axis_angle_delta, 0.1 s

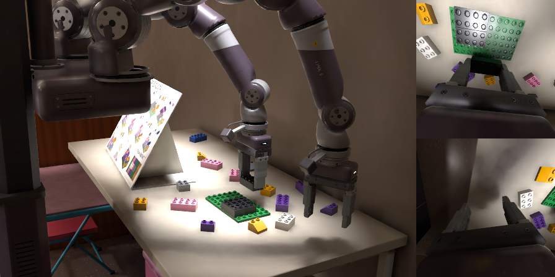R 418 -441 70, 1 0 -100, -43 90 0, 72. L 403 -180 67, 0 0 -100, 3 100 0, 62. Base. Camera -235 -1084 481, 47 84 -27, 87 -48 2

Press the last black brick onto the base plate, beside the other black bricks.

right position: 0.0 0.0 0.0
left position: -1.1 -2.9 -0.3; rotation: -0.28 0.04 0.96 1.6; gripper: 5.3
base: 0.0 0.0 0.0
